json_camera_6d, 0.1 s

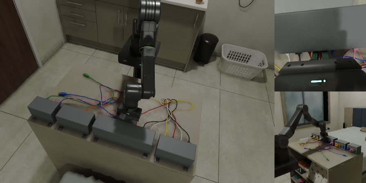R -50 172 985, -13 78 62, -95 -27 14, 11. Base. Camera 1739, 7 -67 -74
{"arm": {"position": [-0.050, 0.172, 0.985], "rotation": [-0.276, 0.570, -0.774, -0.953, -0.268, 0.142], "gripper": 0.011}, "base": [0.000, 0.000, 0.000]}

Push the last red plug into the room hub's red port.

{"arm": {"position": [-0.051, 0.174, 0.983], "rotation": [-0.275, 0.561, -0.781, -0.953, -0.269, 0.143], "gripper": 0.000}, "base": [0.000, 0.000, 0.000]}
